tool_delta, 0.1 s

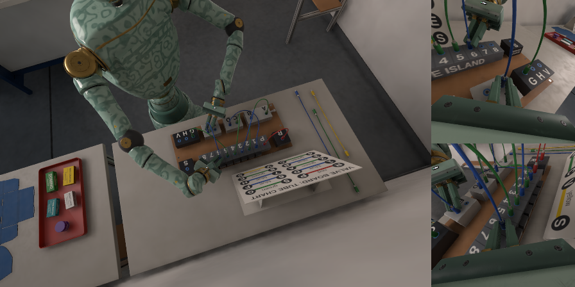R -49 913 241, 49 56 67, 81 0 -59, 12. L -100 912 395, -36 46 -81, -92 0 40, 12. Base. Camera 1801, -7 94 33, 100 7 0

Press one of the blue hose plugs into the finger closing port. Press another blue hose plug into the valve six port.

R494499505501498501488 L492500504499497499489 B500500500
